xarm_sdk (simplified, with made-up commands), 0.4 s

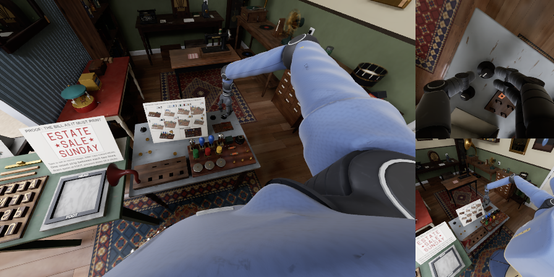R 889 -457 56, 0 0 -100, -94 -35 0, 39, tips 0 -31 177, 15 30 178, -15 30 178. Base. Head -20 54. Camera 127 -32 888, 54 -20 -82, -34 -94 0
arm.set_servo_cartesian([888.6, -457.2, 56.4, 179.9, 0.2, -69.6])
arm.set_gripper_position(217)
arm.move_thumb(0.0, -31.3, 176.7)
arm.move_index(15.2, 30.1, 177.8)
arm.move_middle(-15.2, 29.8, 178.1)
base.move(0.0, 0.0, 0.0)
head.move(-20.1, 54.4)

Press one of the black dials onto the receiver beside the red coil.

arm.set_servo_cartesian([886.1, -456.8, 29.5, 179.9, 0.2, -69.6])
arm.set_gripper_position(131)
arm.move_thumb(0.0, -22.5, 176.7)
arm.move_index(15.2, 23.1, 177.8)
arm.move_middle(-15.2, 21.1, 178.0)
base.move(-0.1, 0.0, 0.0)
